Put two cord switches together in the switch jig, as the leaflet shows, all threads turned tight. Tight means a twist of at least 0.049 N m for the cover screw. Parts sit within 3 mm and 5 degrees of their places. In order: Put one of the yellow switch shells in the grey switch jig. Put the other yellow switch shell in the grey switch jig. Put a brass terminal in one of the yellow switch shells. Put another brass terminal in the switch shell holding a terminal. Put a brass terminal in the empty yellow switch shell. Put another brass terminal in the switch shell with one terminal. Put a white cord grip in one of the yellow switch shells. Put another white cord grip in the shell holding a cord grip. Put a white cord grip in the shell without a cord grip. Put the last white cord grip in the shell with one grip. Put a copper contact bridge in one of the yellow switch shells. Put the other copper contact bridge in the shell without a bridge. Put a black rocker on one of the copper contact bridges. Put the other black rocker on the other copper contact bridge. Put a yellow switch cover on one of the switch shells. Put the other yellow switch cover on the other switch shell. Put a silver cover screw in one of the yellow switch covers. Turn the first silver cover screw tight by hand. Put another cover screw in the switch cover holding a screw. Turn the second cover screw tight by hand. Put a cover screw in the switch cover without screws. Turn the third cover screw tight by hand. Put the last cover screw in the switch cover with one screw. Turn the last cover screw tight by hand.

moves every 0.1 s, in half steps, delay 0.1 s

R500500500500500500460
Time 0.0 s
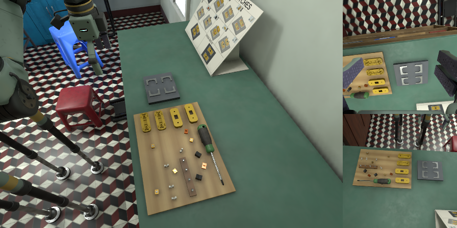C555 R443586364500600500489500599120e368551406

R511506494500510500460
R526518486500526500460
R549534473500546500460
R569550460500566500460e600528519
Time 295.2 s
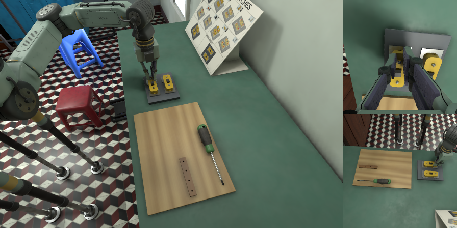C555 R474624389501600499585499552012e388578416

R497500493498372502500
R497500493500390500488e492476497
R498500498500472500500
R501500504500564500500e506510501
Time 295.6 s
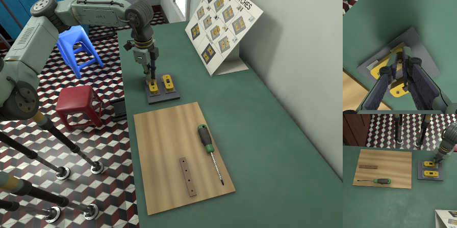C555 R474624388501600500537500593007e387574415

R505500507500614500500
R505500505502624498500e506522503
R506500503502628498500
R506500503502612498510e510520502
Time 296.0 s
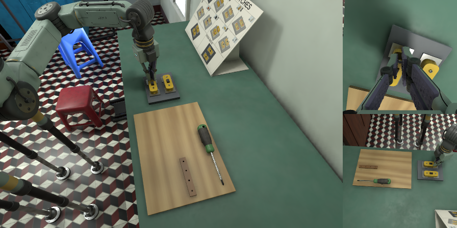C555 R475624389501600499594499535006e389579416

R502500500500526500506
R496500499500438500500e492484499
R494500497500386502500
R495500495498376502500e490470497
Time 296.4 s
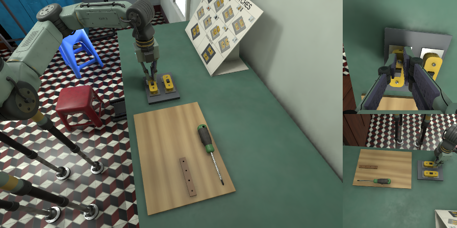C555 R474624389501600500585499553012e389578415

R495500495498374500500
R497500495498390500488
R498500498500474500500e498496500
R504500503500562500500
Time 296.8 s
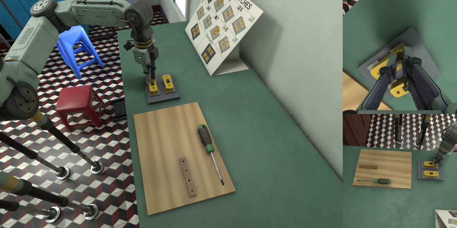C555 R474624388501600499537500593007e387575415

R505500507500614500500e508522503
R505500505500624500500
R506500503502624498500e510520502
R506500503502612498510
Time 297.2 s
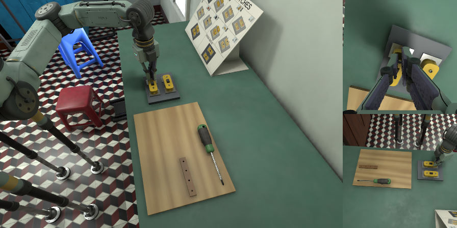C555 R475624389501600499594500535006e389580416

R502500500500526498506e500502500
R496500499500436500500
R492502497500384502500e488476498
R495500495498374502500e492474497
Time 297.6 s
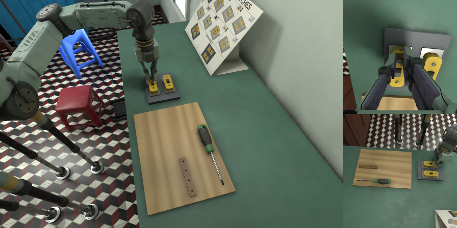C555 R474624389501600499585499553012e389578415

R495500495498374502500
R497500495498388500488e492478497
R498500498500470500500
R502498502502554500500e506508501
